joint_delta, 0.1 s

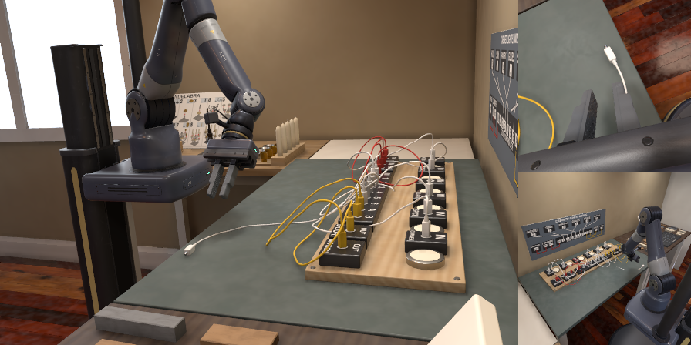R joints 22 39 107 -67 46 -49, 382 -287 920, -10 -68 -73, -99 14 1, 21. Torso joints 525. Base. Camera 815 -1194 1187, -34 91 -22, 94 33 -7

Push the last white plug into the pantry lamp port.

R540534579211478696500
